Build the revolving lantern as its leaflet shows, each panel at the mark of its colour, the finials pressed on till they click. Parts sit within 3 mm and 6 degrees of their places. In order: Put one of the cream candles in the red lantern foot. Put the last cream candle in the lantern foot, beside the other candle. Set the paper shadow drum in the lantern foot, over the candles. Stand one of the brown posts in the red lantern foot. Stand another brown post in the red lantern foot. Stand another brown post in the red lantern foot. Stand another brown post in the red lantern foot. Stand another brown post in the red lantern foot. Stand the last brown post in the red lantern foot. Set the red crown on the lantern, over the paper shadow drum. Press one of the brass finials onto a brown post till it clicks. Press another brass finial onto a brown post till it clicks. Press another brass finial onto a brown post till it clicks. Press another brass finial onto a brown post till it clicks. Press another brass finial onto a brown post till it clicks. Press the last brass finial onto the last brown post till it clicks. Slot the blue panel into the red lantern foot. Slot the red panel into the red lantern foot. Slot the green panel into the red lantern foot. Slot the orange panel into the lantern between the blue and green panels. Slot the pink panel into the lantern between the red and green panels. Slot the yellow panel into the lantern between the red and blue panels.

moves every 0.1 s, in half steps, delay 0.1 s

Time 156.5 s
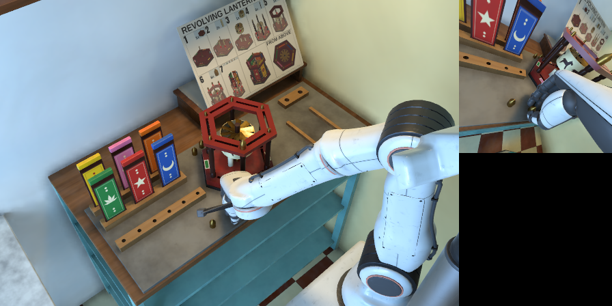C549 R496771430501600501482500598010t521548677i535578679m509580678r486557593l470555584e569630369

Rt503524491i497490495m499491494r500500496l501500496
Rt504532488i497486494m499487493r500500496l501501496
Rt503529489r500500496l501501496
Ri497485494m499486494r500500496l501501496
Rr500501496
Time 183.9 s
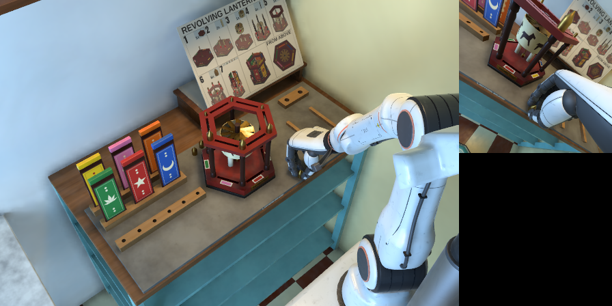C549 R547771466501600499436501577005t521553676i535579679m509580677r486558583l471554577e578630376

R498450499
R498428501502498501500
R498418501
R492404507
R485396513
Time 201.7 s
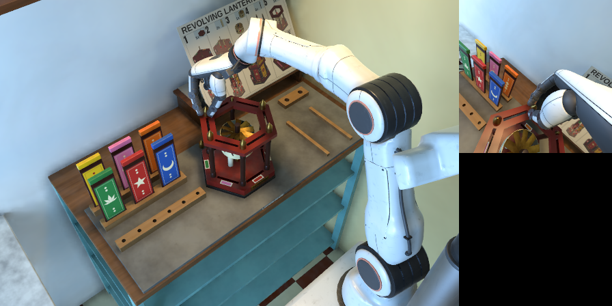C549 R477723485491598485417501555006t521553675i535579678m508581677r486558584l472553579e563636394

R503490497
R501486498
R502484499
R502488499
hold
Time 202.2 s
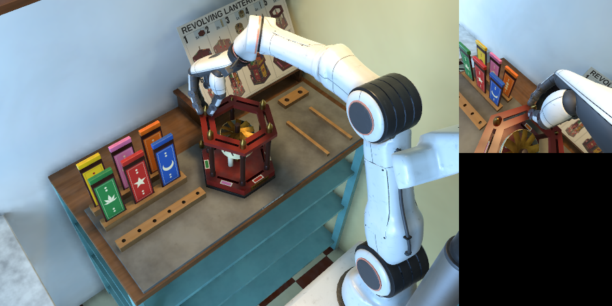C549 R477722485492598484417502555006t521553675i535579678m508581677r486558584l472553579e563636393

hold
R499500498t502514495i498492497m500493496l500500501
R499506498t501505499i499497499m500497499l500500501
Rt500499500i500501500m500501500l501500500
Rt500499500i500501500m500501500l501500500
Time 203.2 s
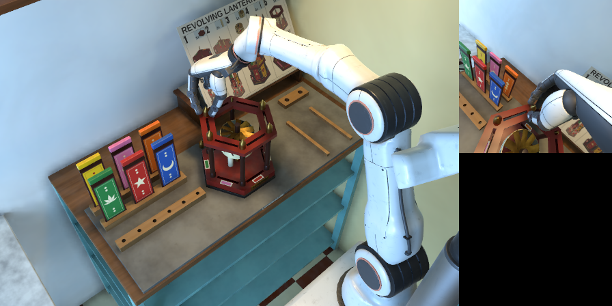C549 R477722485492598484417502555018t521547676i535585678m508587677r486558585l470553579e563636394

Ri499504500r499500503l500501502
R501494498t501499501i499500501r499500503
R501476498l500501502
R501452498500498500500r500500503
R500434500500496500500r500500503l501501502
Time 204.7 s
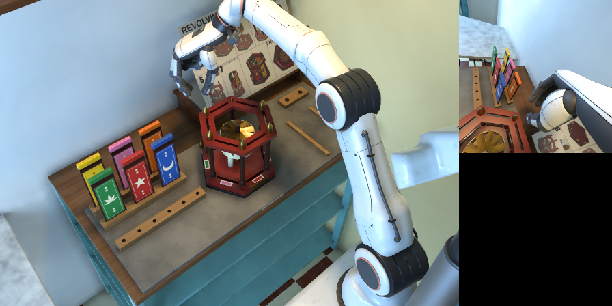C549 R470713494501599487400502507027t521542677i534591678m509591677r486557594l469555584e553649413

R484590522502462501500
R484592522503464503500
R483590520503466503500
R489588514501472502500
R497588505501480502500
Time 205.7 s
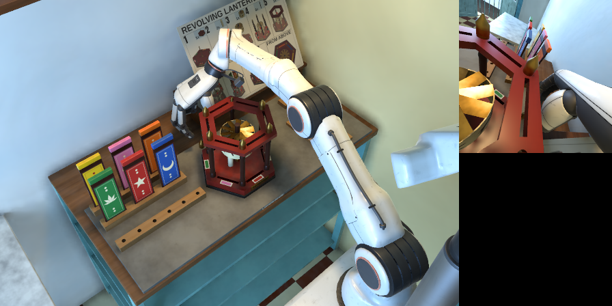C549 R467759499504599490406500466027t521542677i534591678m509591677r486557594l469555584e543676433

hold
hold
hold
R506512498
R508526500
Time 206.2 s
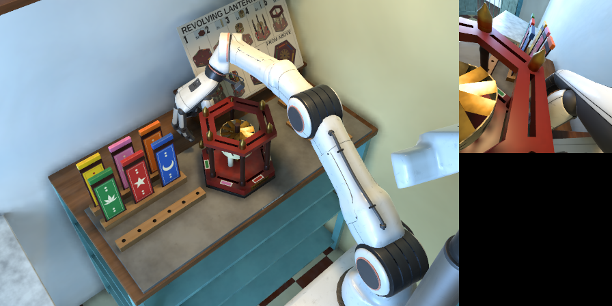C549 R467761499504599490406501466027t521542677i534591678m509591677r486557594l469555584e543676433

R510536499
R510534499
R510530497
R508522498501500502500
R504512499
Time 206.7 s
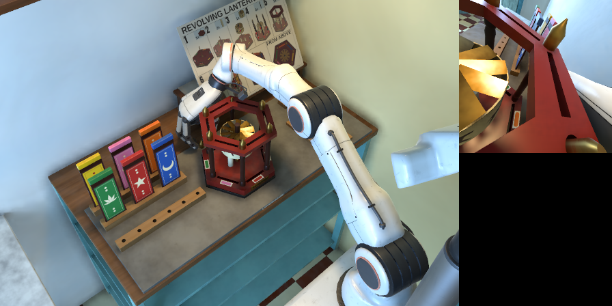C549 R469771499504599490406501466027t521542677i534591678m509591677r486557594l469555584e543677434

hold
R501498498
hold
Rt500504500i500496500m500498501
Rt500506500i500494500m500496501
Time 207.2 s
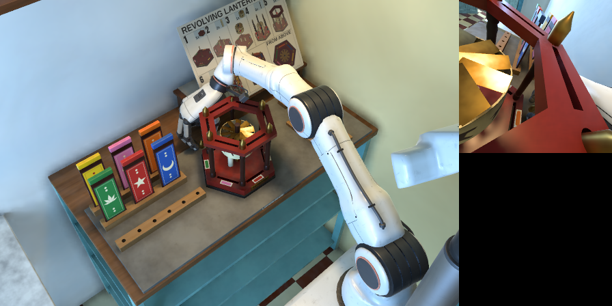C549 R470772499503599490406500466027t521543677i534591678m509591677r486557594l469555584e543677434

Rt500506500i500494500m500495500
Rt500505500i500494500m500494500
Rt500505500i500494500m500494500
Rt500505500i500493500m500495500
Rt500500499i500498499m500494499
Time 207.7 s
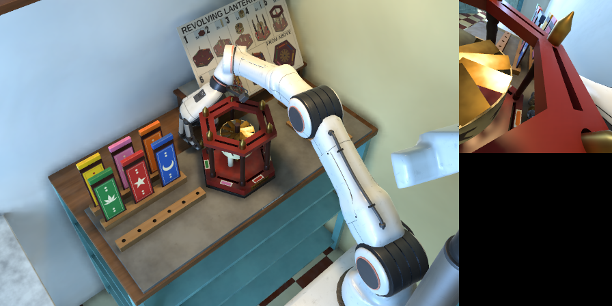C549 R470772499503599490406500466011t522550677i534582679m509583678r486557594l469555584e543677434

Rt500507497i499495498m500496498r500500499
Rt502520493i498491496m499492496r500500496l501501497
Rt503530489i497487495m499489494l501501496
Rt502524492i497489496m499491495r500500496
Rt502522492m499490495r500500496l501501496
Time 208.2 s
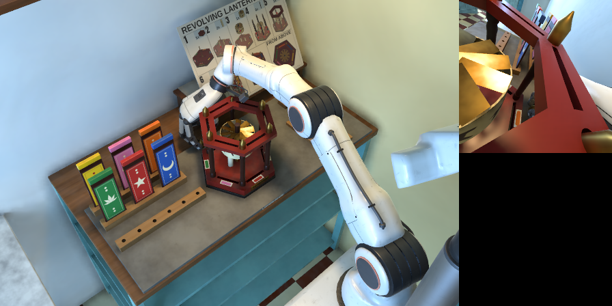C549 R470772499504599490406500466006t522553676i534579678m509581678r486557590l470556581e543677434

Rr500500496
Rr500501496l501501497
Rr500501496l500501497
Rl502497500
Rl502497500
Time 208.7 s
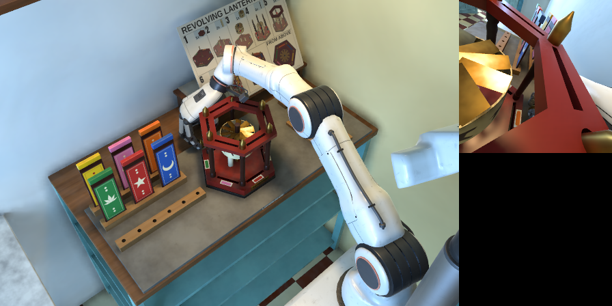C549 R470772499503599490406500466006t521553676i534580678m508581678r486558584l470558576e543677434

hold
Rl501499500
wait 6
R496476499
R492452500
R488436502
R489434503
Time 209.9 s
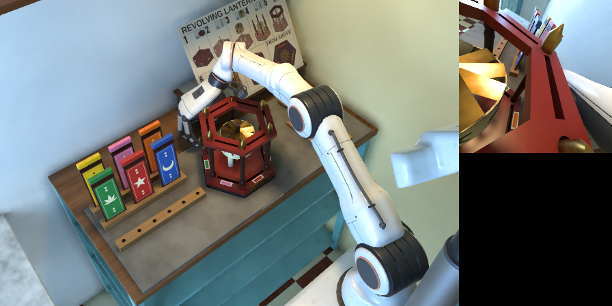C549 R469767499503599490406500466006t521553676i534580678m508581678r486558583l471554577e543676434

R489434505
R491432505
R493432506
R495428506500502500500
R511422503500512500500
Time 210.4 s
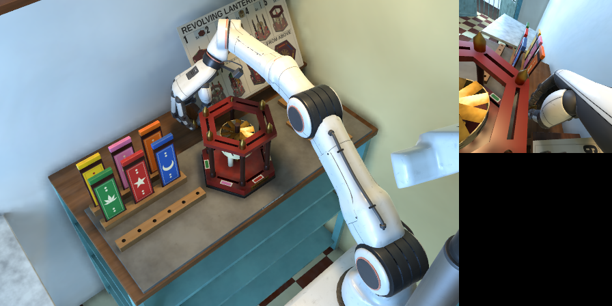C549 R466749501503600491406500466006t521553676i534580678m508581678r486558583l471554577e542676433

R529414500500522500500
R545406497499528502500
R553404495499530504500
R557406495501534504500
R557414495501536502500
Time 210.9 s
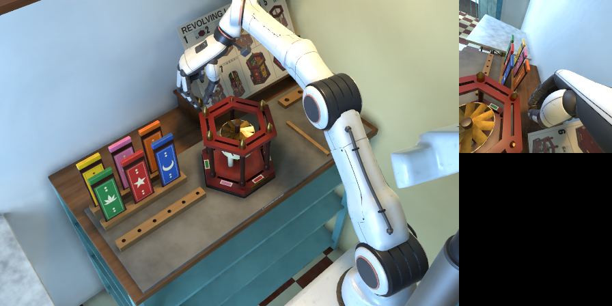C549 R473726501500599490401498485006t521553676i534580678m508581678r486558583l471554577e551660425

R559434495499536502500
R559460495501536502500
R559492495501536502500
R555516494501534502500
R544528495502526499500
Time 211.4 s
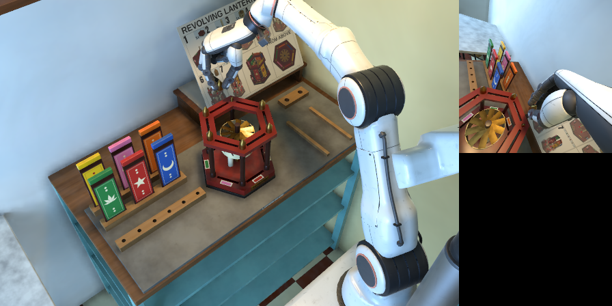C549 R488712500494599491402495520006t521553676i534580678m508581678r486558583l471554577e563643408

R528526496502516499500
R514516498502508499500
hold
hold
hold
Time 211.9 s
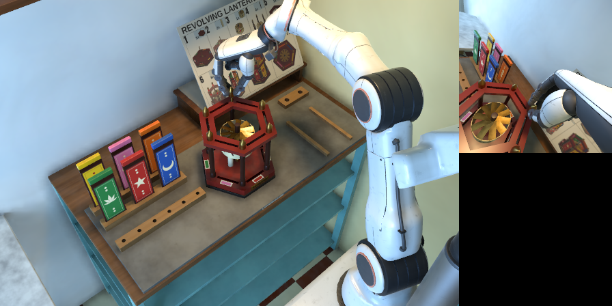C549 R495718500492599493406495534006t521553676i534580678m508581678r486558583l471554577e567639402

hold
hold
R501496496
hold
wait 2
R502508499
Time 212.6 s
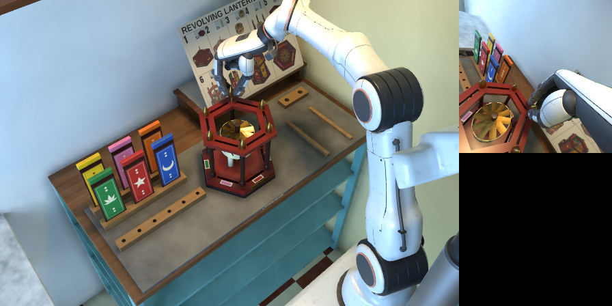C549 R495717499492599493406495534006t521553676i534580678m508581678r486558583l471554577e567639401

R504516501
R504520501499502502500
R504516499
R503508497500500500500
hold
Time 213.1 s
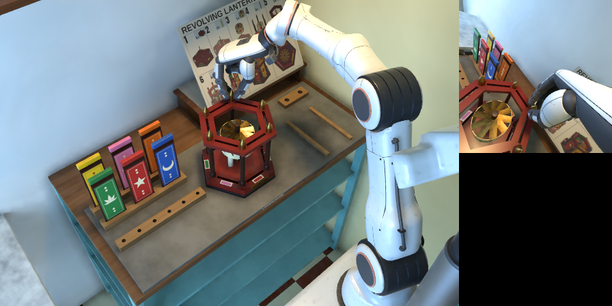C549 R495721500491599492406494535006t521553676i534580678m508581678r486558583l471554577e567639402

hold
R499500498
R499504498
R501508498
R501512498
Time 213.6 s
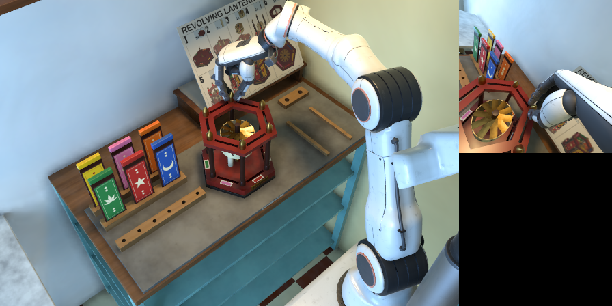C549 R495723500492599493406495534006t521553676i534580678m508581678r486558583l471554577e567639403

R501516498
R501520498
hold
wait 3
R501510498
R501502498
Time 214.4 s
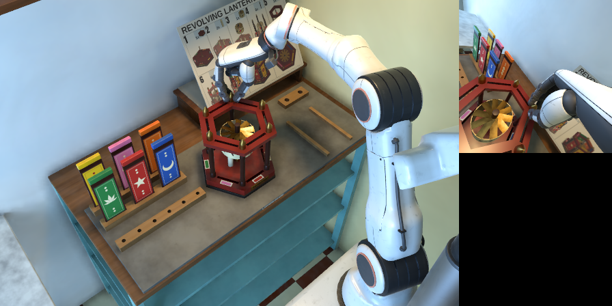C549 R495723500491599493406494534005t521554676i534580678m508581677r486558583l471554577e566639403

R501498498
R501492498
R501488498
R502486499
R502488499
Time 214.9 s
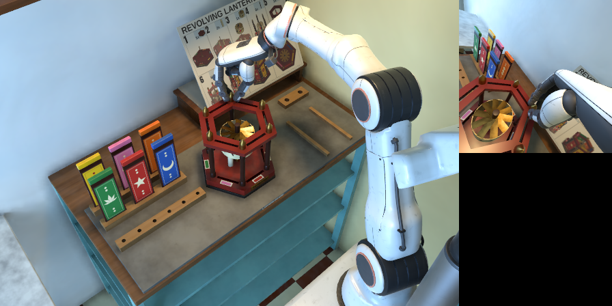C549 R495723500492599493406495534006t521554676i534580678m508581678r486558583l471554577e567639402

hold
hold
R501500498t502516495i498491497m500492497l500499501
R501506498t501505498i499497499m500497499l500500501
Rt500499500i500501500m500501500l500501500
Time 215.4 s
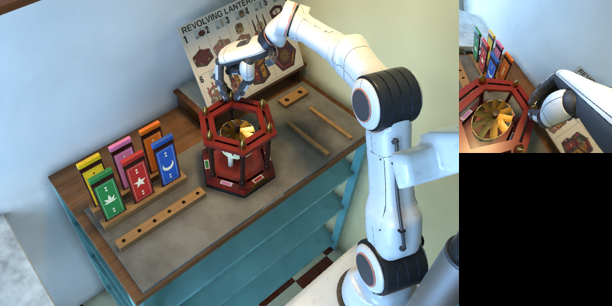C549 R495722500492599493406495534006t521553676i534580678m508581678r486558583l470554577e567639402

R502500499t500499500i500501500l501501500
Rt500499500i500502500m500502500
Rt500498500i500502500m500502500
Rt500494500i500507500m500506500r500499502l500500501
Rt500491500i499509499m501509499r500498504l500500502
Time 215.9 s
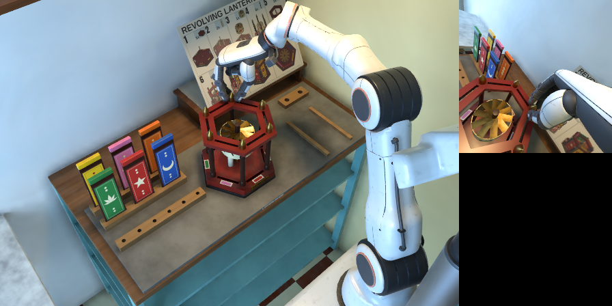C549 R495723500492599493406495534013t521550676i534584679m508584678r486558583l470555577e567639403

Rt500494500i500506499m501506499r500497505l500500502
Rm501502500r500498504l501500502
R501496498t500499500r500500503l501500502
R501478498m500500501r500500503l501500503
R501458498
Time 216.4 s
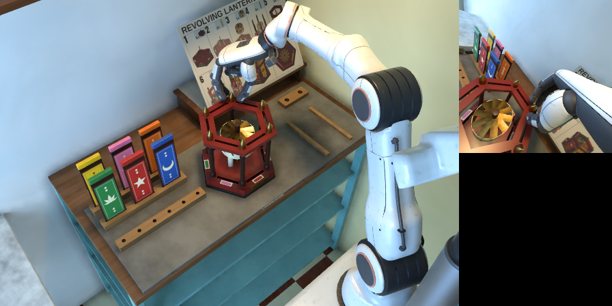C549 R495722500492599492406495534027t521543676i534591678m509591678r486556590l470554580e567639402

R499444496r500500502l500500502
R494446493500502500500r499501502l500500502
R480462481501506498500l500501502
R465482467501512498500r500501502
R445500450501516496500r500501501l500501501
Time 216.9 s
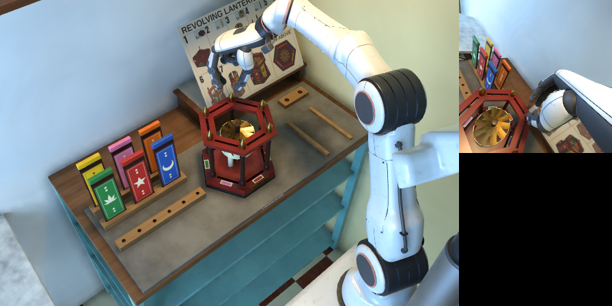C549 R492711497492599493407495538027t521542676i534591678m509591678r486556593l470555584e567637399

R432508439503520495500
R424512433504522493500
R424512433502522493500
R424514433503522495500
R424514435503524495500
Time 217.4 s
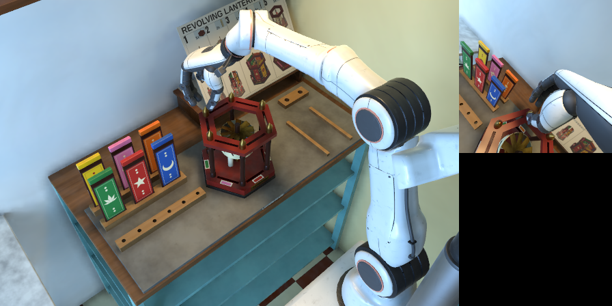C549 R473714481497600495417500555027t521542676i534591678m509591678r486557594l469555585e564634388

R424512433503524495500
R424512433503522495500
R430512440501520496500
R438510446501518496500
R454508459501514496500
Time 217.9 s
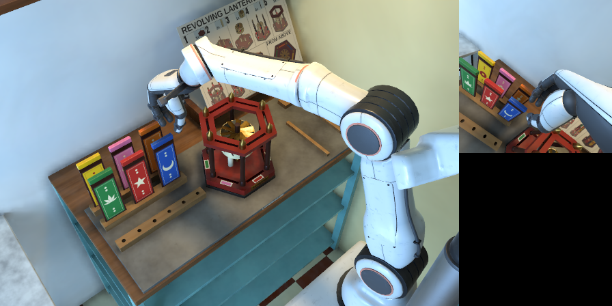C549 R453718465502600497430504572027t521542676i534591678m509591678r486557594l469556585e558634382

R469504472499510498500
R485502486
hold
hold
hold
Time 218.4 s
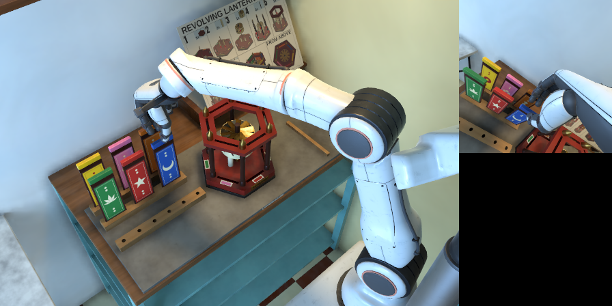C549 R447719460504600497435505576027t521542676i534591678m509591678r486557594l469556585e554635382

hold
hold
R504498501
R506498500
hold
hold
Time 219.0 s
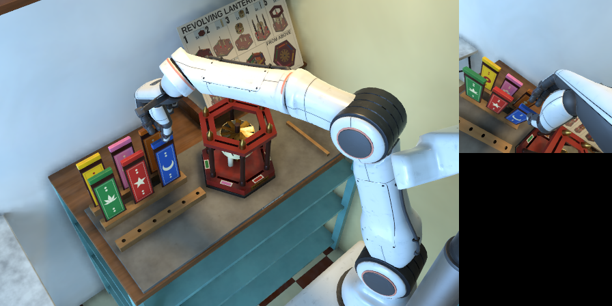C549 R448719460504600497435505576027t521542676i534591678m509591678r486557594l469556585e554635382

R502498499
hold
R502506499500502500500
R502520501
R502532501498502499500
R502532501
R502522501500502500500
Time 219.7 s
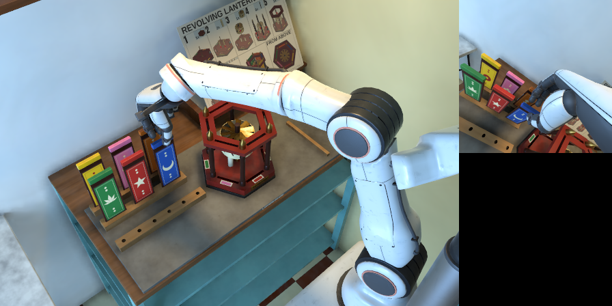C549 R447724460504600496436506576027t521542676i534591678m509591678r486557594l469556585e553636383

hold
hold
hold
hold
Rt500503501i500496501m500494500
hold
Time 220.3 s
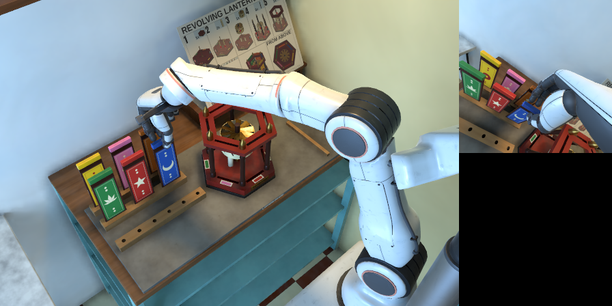C549 R447726460504600496436506577027t521542676i534591678m509591678r486557594l469556585e552636383

Rt500504500i500495500m500494499
Rt500505500i500493500m500494500
Rt500505500i500493500m500495500
Rt500505500i499493500m500495500
Rt500505500i499493500m500494500
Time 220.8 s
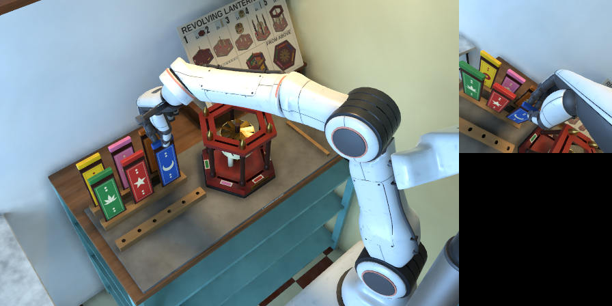C549 R447726460504600496436506577011t521549677i534581679m509581678r486557594l469556585e552636383

Rt500502499i500498499m500499499
Rt501510497i499495498m500497498r500500498l501500499
Rt502519493i498492496m499493496r500500496l501501496
Rt502524492i497489496m499490495r500500496
Rt502522492r500500496l501501496
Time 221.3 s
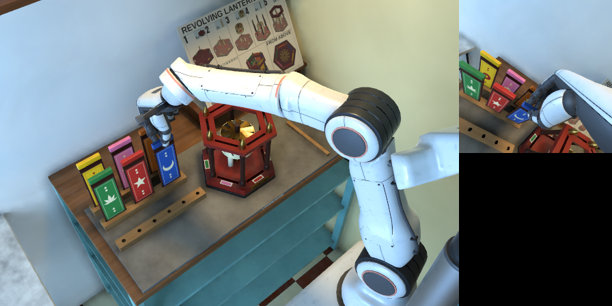C549 R447726460504600496436506577007t521551676i534579678m509580678r486557591l470556582e552636383

Ri498488495m499489495r500500496l501501497
Rr500501496l501501497
Rr500501496l500501497
hold
Ri497489496r500501496l500501497
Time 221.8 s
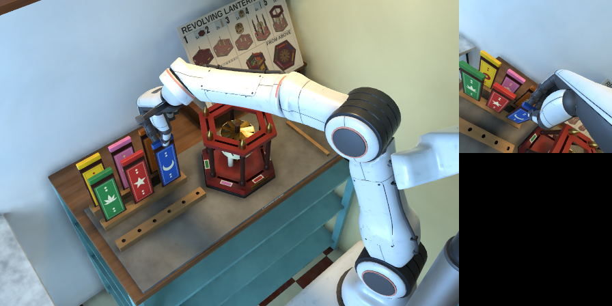C549 R447726461504600496436506577006t521551676i534578678m508579678r486558585l470558577e552636383

Rl502498500
hold
Rl501498501
Rl501498501
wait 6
R502476499
R502452501
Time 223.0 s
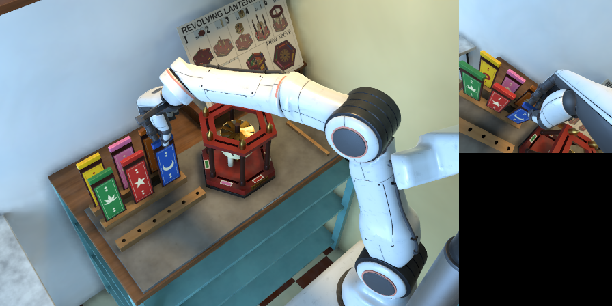C549 R447726460504600496436506577006t521551676i533579678m508579678r486559582l471555576e552636383

R503430503500502500500
R508422506
R518406511500508500500
R530400516500514500500
R535396519500516500500
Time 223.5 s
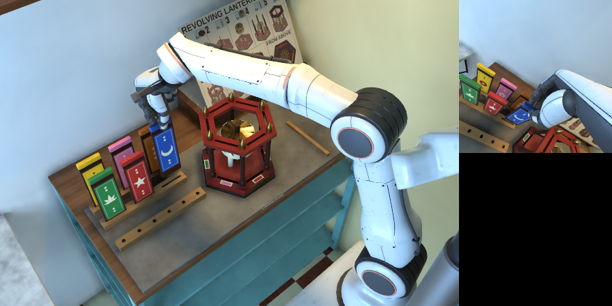C549 R449708462504600496439506579006t521551676i533579678m508579678r486559582l471555576e555635382

R535398519500516500500
R535396521500516500500
R537398520501518498500
R544402522501520498500
R550410527502524499500
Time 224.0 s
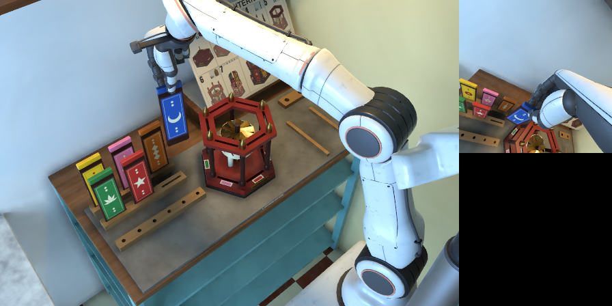C549 R458681467502600496452504588006t521551676i533579678m508579678r486559582l471555576e557634381

R563424535502530499500
R571440541501534498500
R573462543501536498500
R576480544501536498500
R576496544501538498500
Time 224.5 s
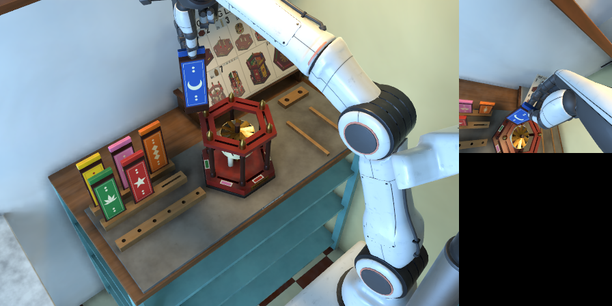C549 R474663477501600497479503598006t521551676i533579678m508579678r486559582l471555576e558634383

R575506542501538498500
R575512542503536497500
R576512544503536497500
R575512542503536497500
R568514540501534498500
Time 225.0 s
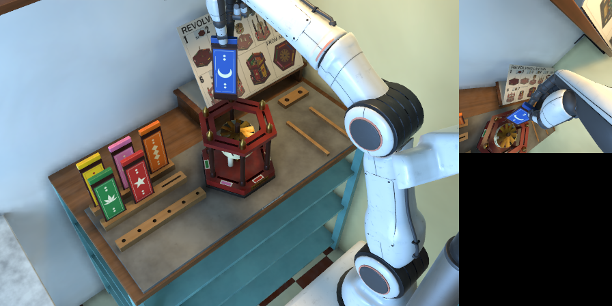C549 R493663488500600499513501599006t521551676i533579678m508579678r486559582l471555576e561634384

R553510530501528498500
R537506520501518496500
R521502508501510496500
R509500503501504498500
hold
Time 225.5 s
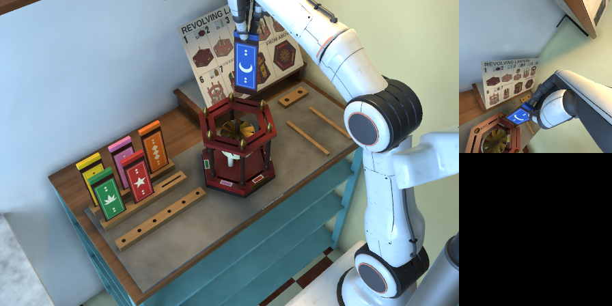C549 R505666496501600500534500594006t521551676i533579678m508579678r486559582l471555576e561634387

hold
hold
hold
R501500498
hold
R501500498
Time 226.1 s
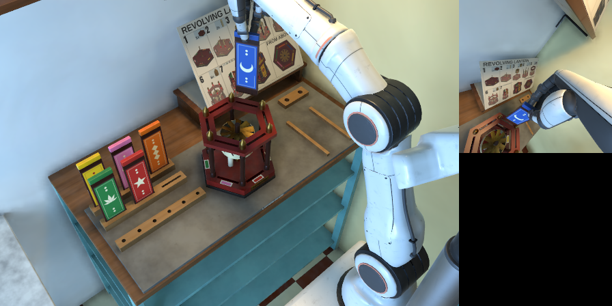C549 R505666496502600500534499594006t521551676i533579678m508579678r486559582l471555576e561635387

hold
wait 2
R502516501502498499500
R501534504
R501544502
R502544499
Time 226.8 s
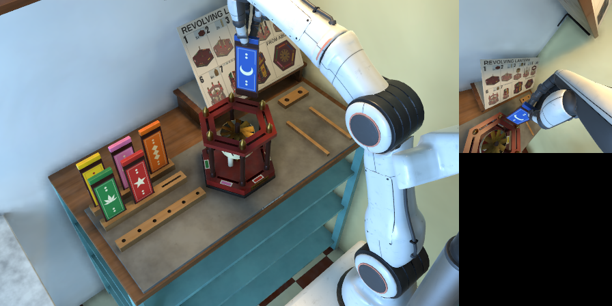C549 R505670496502600501533499594006t521551676i533579678m508579678r486559582l471555576e561634386

R504534499
R504522499
R504508499
hold
hold
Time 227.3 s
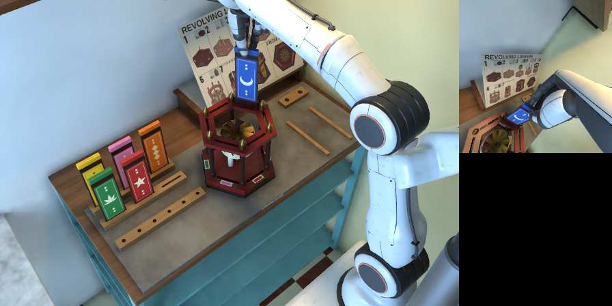C549 R505678497502600501533499594006t521551676i533579678m508579678r486559582l471555576e563633385

hold
R501520498
R501544498
R502566499
R502572499
